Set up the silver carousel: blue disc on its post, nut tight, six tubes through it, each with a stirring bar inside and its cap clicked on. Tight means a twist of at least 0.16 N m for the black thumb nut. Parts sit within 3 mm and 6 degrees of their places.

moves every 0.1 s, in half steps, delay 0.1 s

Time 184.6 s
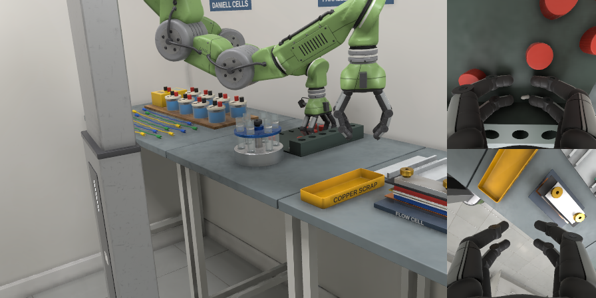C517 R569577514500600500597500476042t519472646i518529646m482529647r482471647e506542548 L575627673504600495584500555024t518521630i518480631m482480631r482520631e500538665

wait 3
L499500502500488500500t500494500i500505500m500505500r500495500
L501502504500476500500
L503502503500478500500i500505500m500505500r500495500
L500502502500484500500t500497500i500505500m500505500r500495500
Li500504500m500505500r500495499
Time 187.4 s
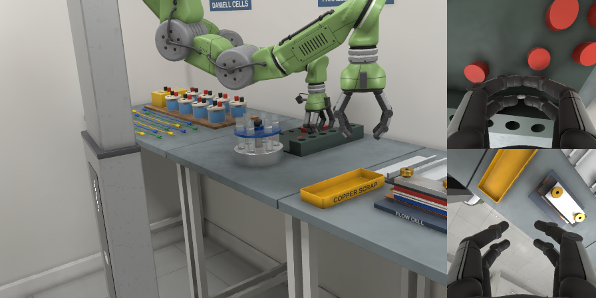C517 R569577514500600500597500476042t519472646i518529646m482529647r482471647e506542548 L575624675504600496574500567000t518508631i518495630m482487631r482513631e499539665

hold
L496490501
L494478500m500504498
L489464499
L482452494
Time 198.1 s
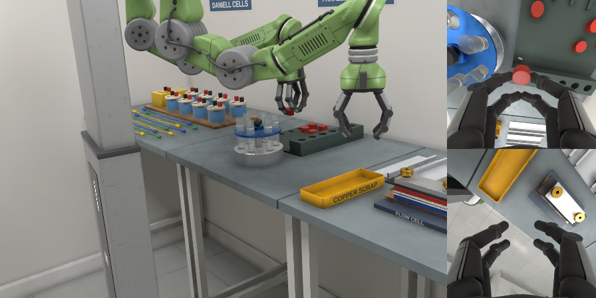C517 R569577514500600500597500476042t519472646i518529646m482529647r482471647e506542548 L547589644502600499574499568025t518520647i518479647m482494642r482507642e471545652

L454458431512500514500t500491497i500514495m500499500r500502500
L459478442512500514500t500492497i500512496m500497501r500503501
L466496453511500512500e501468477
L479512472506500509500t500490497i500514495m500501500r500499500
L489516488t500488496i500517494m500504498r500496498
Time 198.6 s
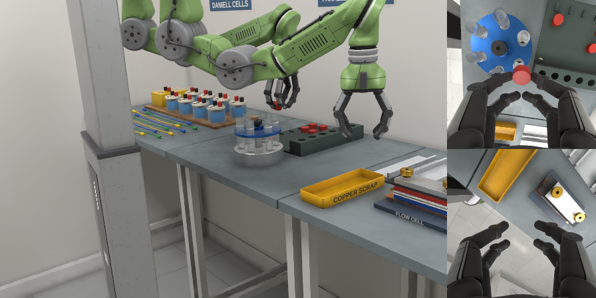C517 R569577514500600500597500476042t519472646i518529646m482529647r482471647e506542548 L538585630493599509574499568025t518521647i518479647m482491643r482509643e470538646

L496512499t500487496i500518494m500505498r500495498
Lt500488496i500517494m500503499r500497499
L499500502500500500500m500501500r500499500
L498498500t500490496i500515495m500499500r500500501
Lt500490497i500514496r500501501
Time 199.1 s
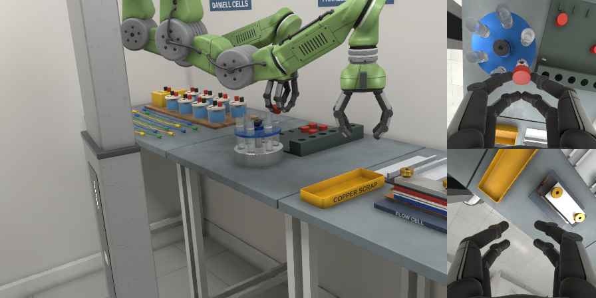C517 R569577514500600500597500476042t519472646i518529646m482529647r482471647e506542548 L538587630492599509573500568025t518520647i518479647m482493643r482508643e470539645

Lt500491497i500512496m500498500r500502500
Lm500498501r500502500
hold
Lt500490497i500515496m500501500r500499500
Lt500489496i500516495m500503499r500497499
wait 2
L493504506t500491497i500514495m500499500r500501500
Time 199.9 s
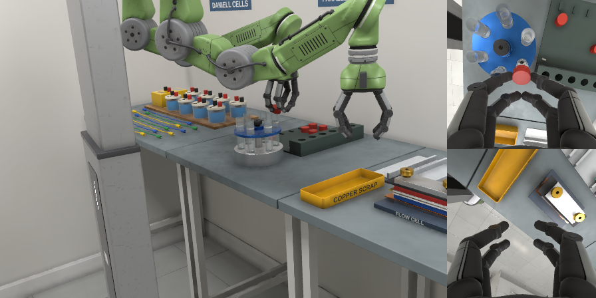C517 R569577514500600500597500476042t519472646i518529646m482529647r482471647e506542548 L538587630492599509574500568025t518520647i518479647m482493643r482508642e470539645

L490510511i500513495
L492512510i500513496r500502501
L495508505r500501500
L495504503t500490497i500516495m500502500r500498500
L491500506500500498500m500502499r500498499
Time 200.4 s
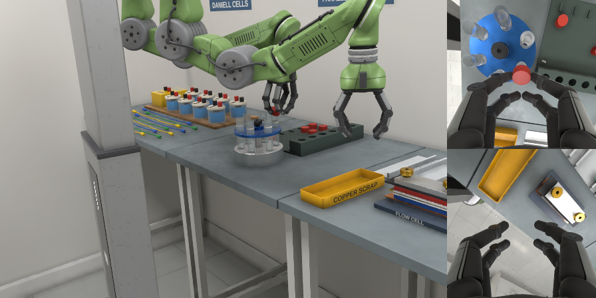C517 R569577514500600500597500476042t519472646i518529646m482529647r482471647e506542548 L537589631492599509574500568025t518520647i518479647m482492643r482509643e469541646

L490498509489500490500t500489496
L490496509479500481500t500490496i500514495m500500499
L488496511473500476500t500491497i500513496m500499501r500501501
L488496509473500476500
L491498506476500477500t500489497i500515495m500501500r500499500
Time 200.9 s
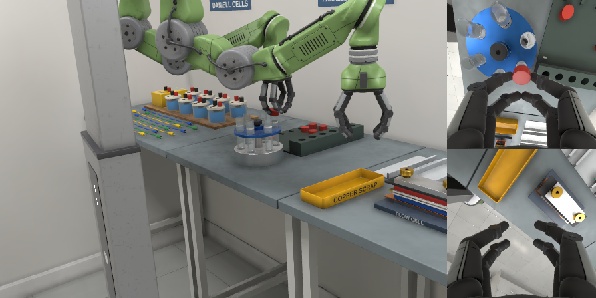C517 R569577514500600500597500476042t519472646i518529646m482529647r482471647e506542548 L535588633506600494574500568025t518521647i518479647m482492643r482508643e457548651

L495502503478500479500
L499504502486500487500t500490496i500514495r500499499
L498506500t500491497i500512496m500498500r500502500
Lt500493497i500510497m500496501r500504501
Li500511497m500497501r500503501
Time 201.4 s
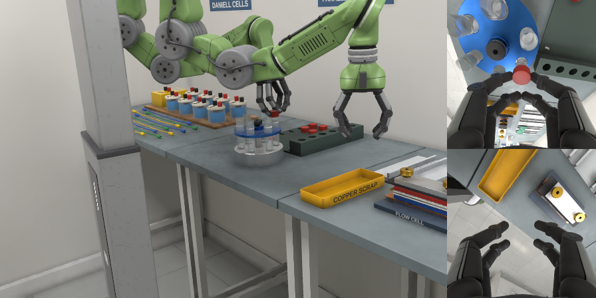C517 R569577514500600500597501476042t519472646i518529646m482529647r482471647e506542548 L535589633517597481574500568025t518520647i518479647m482492643r482509643e451552653

Lt500490497i500514496m500501500r500499500
Lt500487495i500519493m500507497r500493497
Lt500488496i500517494m500508497r500492497
L498502500t500496499i500506499m500501500r500499500
L498504500t500501500i500499500m500496501r500504501
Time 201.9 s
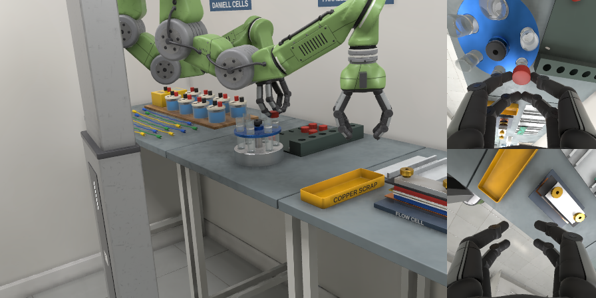C517 R569577514500600500597500476042t519472646i518529646m482529647r482471647e506542548 L535589633517597481574500568025t518520646i518479647m482494642r482507642e451552653

L498504500t500502500i500499500m500495501r500505501
L498504500t500502500i500498500m500495501r500505501
Lt500502500i500498500m500495501r500505501
L496502501t500505499i500495499m500491501r500509501
Lt500504500i500497499m500489502r500511502
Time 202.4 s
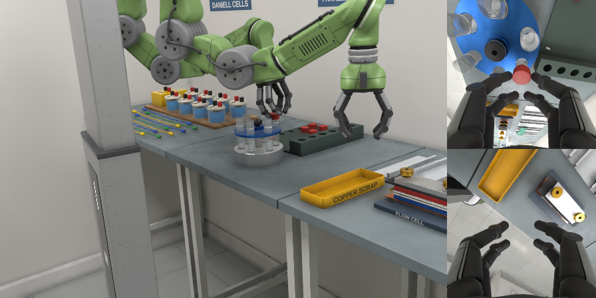C517 R569577514500600500597500476042t519472646i518529646m482529647r482471647e506542548 L535591633517597481574500568032t518524647i518476647m482487644r482513644e451553653

Lt500502500m500490502r500510502
Lm500493502r500507502
Lm500496501
L498496500t500497500i500502500m500501501r500499501
L498478500t500492500i500508500m500508500r500492500
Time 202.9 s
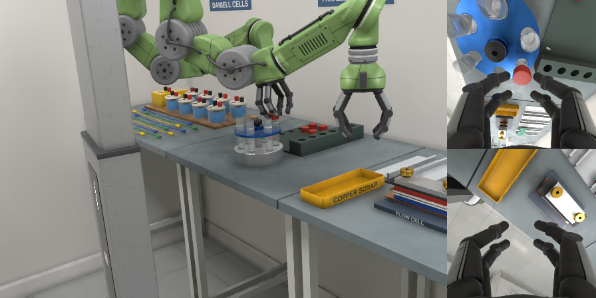C517 R569577514500600500597500476042t519472646i518529646m482529647r482471647e506542548 L535591633517597482574500568037t518527647i518474646m482475646r482525646e451553653

L496464501t500488500i500512500m500511500r500488500
L496472501t500488500i500512500m500512500r500488500
Lt500499500i500502500m500502500r500498500
L498500500t500494498i500510497m500510497r500490497
Lt500496500i500504500m500503500r500497500
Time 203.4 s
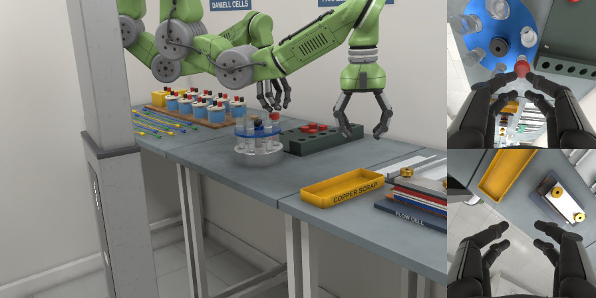C517 R569577514500600500597500476042t519472646i518529646m482529647r482471647e506542548 L535586633517597482574500568014t518515647i518485646m482486646r482514646e452551653

L498502500t500495499i500507498m500506498r500493498
Lt500501501i500499501m500499501r500501501
L496504501t500497499i500504499m500504499r500496499
L496506501t500492497i500511496m500511496r500489496
L497514503t500499500i500501500m500501500r500498500
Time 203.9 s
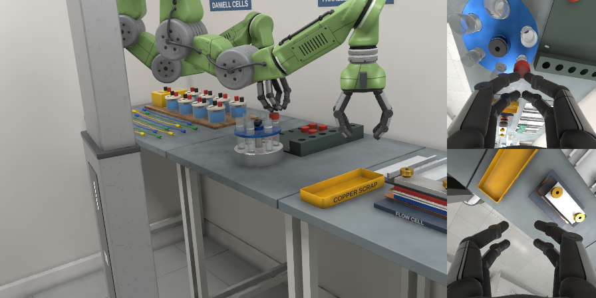C517 R569577514500600500597500476042t519472646i518529646m482529647r482471647e506542548 L535587633517597481574500568001t518509646i518492645m482493645r482507645e452552653

L499520502t500503502i500496502m500496502r500504502
L496526501t500504502
L496530501498500500500t500505503i500495503
L494530501t500506503i500494503
Lt500507504i500494504r500501500
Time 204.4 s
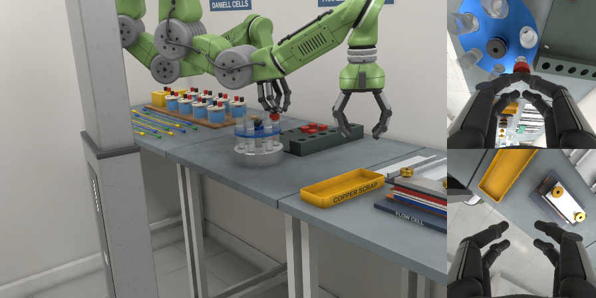C517 R568577514500600500597500476042t519472646i518529646m482529647r482471647e506542548 L535588633519597482574499568000t518506644i518493644m482490647r482510647e452552653

L496532501t500508504i500493504
Li500492505
L494530501t501510505i500490505m500499500r500501500
L494510501t501518505i500483505m500493500r500507500
L496478501t501526504i500474504m500488500r500512500
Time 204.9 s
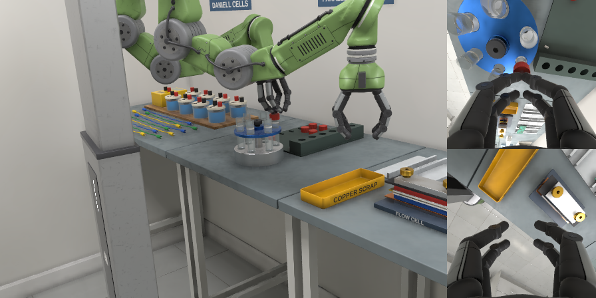C517 R568577514500600500597500476042t519472646i518529646m482529647r482471647e506542548 L535588633518597482574499568000t518507645i518493644m482489647r482511647e452552653

L499466502t500533502i500466503m500484500r500516500
L500472502t500522498i500476499m500482500r500518500
Lt500505498i500493498
Lt500496500i500503499
Lt500494500
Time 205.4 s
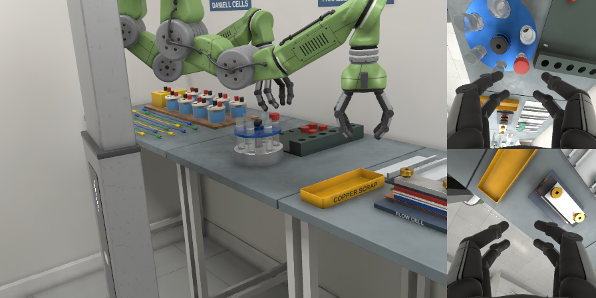C517 R569577514500600500597500476042t519472646i518529646m482529647r482471647e506542548 L535583633517597481574500568061t519539647i518462647m482468647r482532647e453551653

Li500503500
hold
hold
Lm500499500
Lt500506502i500494502m500493502r500507502
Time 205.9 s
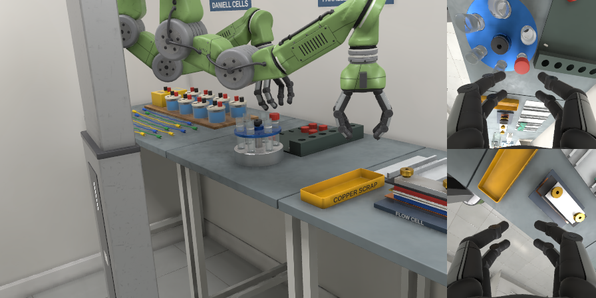C517 R569577514499600500597501476042t519472646i518529646m482529647r482471647e506542548 L535583633517597481574500568053t519535647i518466647m482466647r482534647e453551653

Lt500519503i500480503m500480503r500520503
Lt500531501i500468501m500468501r500532501
Lt500529499i500469498m500469498r500531498
Li500480497m500479497r500521497
Lt500509497
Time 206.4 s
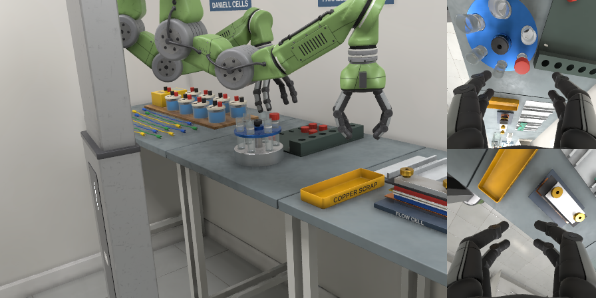C517 R569577514500600500597500476042t519472646i518529646m482529647r482471647e506542548 L535583633518597481574500568121t519568648i518432648m482432648r482568648e453551653

Li500497499m500497499r500503499
Lt499502499
Lt499496500i500501499m500502499r500498499
L502498508502502501500t500487500i500507499m500508499r500492499
L508496515505508505500t500488500i500511500m500511500r500489500
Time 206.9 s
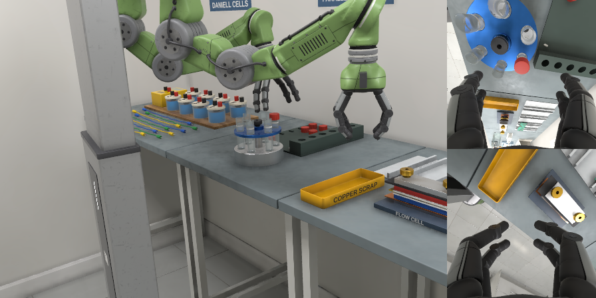C517 R569577514500600500597500476042t519472646i518529646m482529647r482471647e506542548 L535583633517597481574500568126t518571647i518428647m482428647r482572647e453550653

L514496521508510506500t500491500i500511500m500512500r500489500
L519494526508512506500t500494500i500511500m500512500r500489500
L522494532508512506500i500511500m500511500r500489500
L526492537508512506500t500496500i500511500m500511500r500489500
L528492545507512504500t500495500i500511500m500512499r500489500
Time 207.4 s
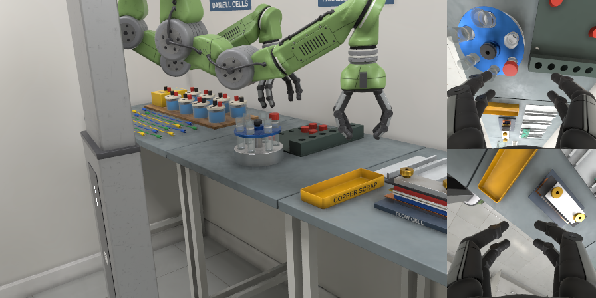C517 R569577514500600500597500476042t519472646i518529646m482529647r482471647e506542548 L540582639510599486580500560094t518556647i518446647m482447647r482554647e462545653

L529492550509512504500t500493500i500511496m500512495r500489496
L530498556510512506500t500492500i500510493m500505498r500490493
L533506560510512506500t500491499i500506495m500504495
L530526556509512504500t500491495i500502497
L524544546509510502500t500501500i500503499m500503499r500497499
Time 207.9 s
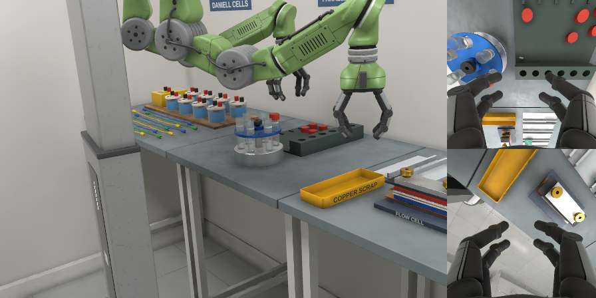C517 R569577514500600500597500476042t519472646i518529646m482529647r482471647e506542548 L549582654503600493586501550067t518544646i518461641m482460642r482539640e473540656

L512560532506508500500t500494501i500512497m500513497r500488498
L503568520504504501500t500496496i500499500m500500499r500501500
L497572511502502500500t500490497i500506499m500507499r500494499
L495570505t500486496i500514496m500514496r500486496
L494566500t500502497i500495500m500495500r500505500
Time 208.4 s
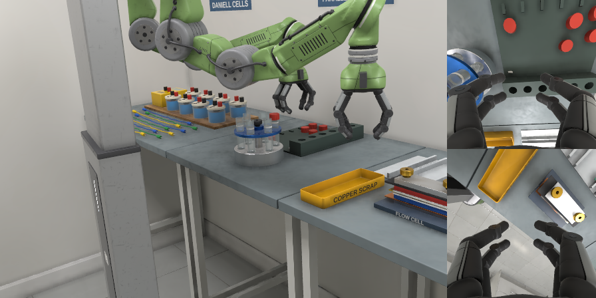C517 R569577514500600500597500476042t519472646i518529646m482529647r482471647e506542548 L552600660501600497589501546051t518535642i518468639m482468640r482532639e474546657

L493560498t500507498r500510502
L493552498
L493544498
L493536498r500502500
L493530498
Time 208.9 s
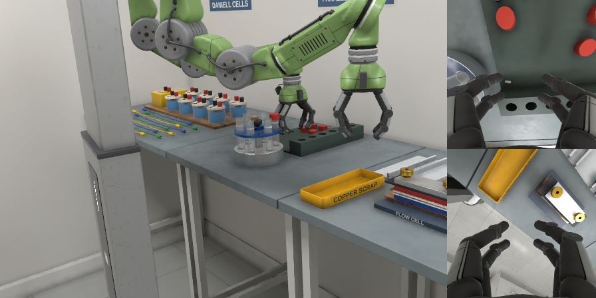C517 R569577514500600500597500476042t519472646i518529646m482529647r482471647e506542548 L551614659501600497589500546061t518539640i518462640m482462640r482538640e473550657

L493524498
L496518499
L496510499
hold
hold
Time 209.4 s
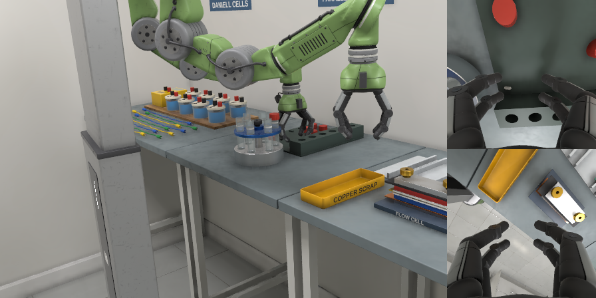C517 R569577514500600500597500476042t519472646i518529646m482529647r482471647e506542548 L550619659501600497589500546062t518539640i518461640m482462640r482539640e472552657

hold
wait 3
L495510497502496501500
L494520493504492501500
L492522494504490501500
L493518496504492501500
